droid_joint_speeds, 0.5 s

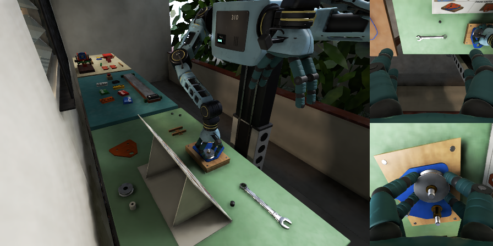R joints 53 -13 -112 66 -121 67 -78, 286 129 53, 0 0 -100, 99 -17 0, 35, tips 19 -26 130, 19 26 131, -19 27 130, -19 -27 131. L joints 89 105 -68 127 -78 105 -67, 307 421 451, 1 0 -100, 0 -100 0, 112, tips 19 66 131, 19 -66 131, -19 -66 131, -19 66 131. Torso joints 934. Base. Camera 705 696 620, -40 -76 -50, -88 48 -2

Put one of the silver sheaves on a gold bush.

[0.02, 0.01, 0.01, 0.04, 0.00, 0.02, 0.01, 0.48, 0.000, -0.027, 0.000, 0.000, 0.030, 0.001, 0.000, 0.028, 0.001, 0.000, -0.030, 0.001, -0.07, -0.23, -0.01, -0.19, -0.32, -0.52, 0.01, 0.00, 0.000, 0.000, 0.000, 0.000, 0.000, 0.000, 0.000, 0.000, 0.000, 0.000, 0.000, 0.000, 0.000, 0.000, 0.000, 0.000]
